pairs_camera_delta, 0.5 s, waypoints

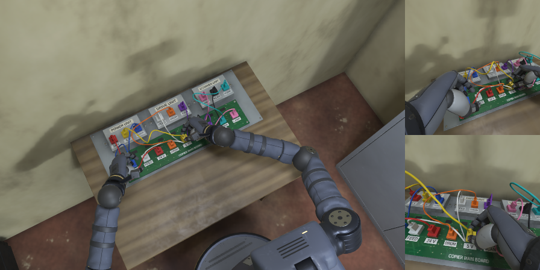R -71 2 1526, -52 46 72, -29 -89 35, 2, tips 9 34 124, 18 58 126, 7 45 63, -10 43 56, -22 42 50. L -227 100 1380, 47 4 88, 47 83 -29, 14, tips 15 -27 124, 15 -67 125, 7 -43 74, -10 -40 66, -21 -39 60. Base. Camera 1489, 3 -35 -94

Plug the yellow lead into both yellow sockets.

R: position x=-1 y=-2 z=-5 rotation rx=-0.3 ry=+0.3 rz=+0.0 grip=-2 thumb thumb_x=+8 thumb_y=+25 thumb_z=-9 index index_x=+3 index_y=-26 index_z=-11 middle middle_x=+0 middle_y=+0 middle_z=-1 ring ring_x=+0 ring_y=+0 ring_z=-1 little little_x=+1 little_y=-1 little_z=+0 | L: position x=+0 y=-1 z=+1 rotation rx=-0.1 ry=+0.0 rz=+0.0 grip=+1 thumb thumb_x=+0 thumb_y=+0 thumb_z=+0 index index_x=-1 index_y=+0 index_z=+0 middle middle_x=+0 middle_y=+0 middle_z=+0 ring ring_x=+0 ring_y=+0 ring_z=+0 little little_x=+0 little_y=+0 little_z=-1
